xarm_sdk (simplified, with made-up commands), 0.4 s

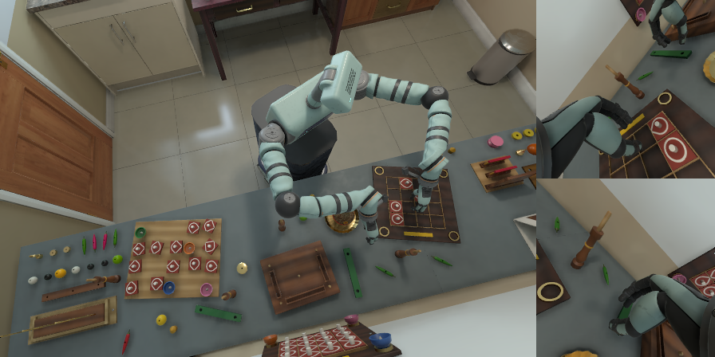R 642 -128 129, 4 1 -100, 91 -42 3, 29, tips 12 19 105, 20 60 105, 6 60 105. L 657 98 147, 0 0 -100, -85 52 1, 29, tips 12 -19 105, 20 -60 106, 6 -60 105. Base. Camera 570 -483 1182, -32 15 -94, 58 81 -7
right.set_servo_cartesian([642.2, -127.9, 128.8, 178.4, -1.4, 65.3])
right.set_gripper_position(304)
right.move_thumb(12.3, 18.7, 104.7)
right.move_index(20.2, 60.4, 105.4)
right.move_middle(5.8, 59.8, 105.4)
left.set_servo_cartesian([657.4, 97.6, 146.8, 179.7, 0.1, -121.6])
left.set_gripper_position(301)
left.move_thumb(12.5, -18.9, 104.8)
left.move_index(19.7, -60.2, 105.6)
left.move_middle(5.8, -60.0, 105.1)
base.move(0.0, 0.0, 0.0)

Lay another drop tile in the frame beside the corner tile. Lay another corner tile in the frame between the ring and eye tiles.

right.set_servo_cartesian([626.3, -213.3, 143.9, 179.8, -0.2, 65.4])
right.set_gripper_position(306)
right.move_thumb(12.4, 18.4, 104.7)
right.move_index(20.1, 61.3, 106.1)
right.move_middle(5.8, 59.9, 105.3)
left.set_servo_cartesian([658.8, 94.3, 147.6, 179.9, 0.2, -121.4])
left.move_thumb(12.2, -18.9, 104.8)
left.move_index(19.6, -60.3, 105.5)
left.move_middle(5.8, -59.5, 105.1)
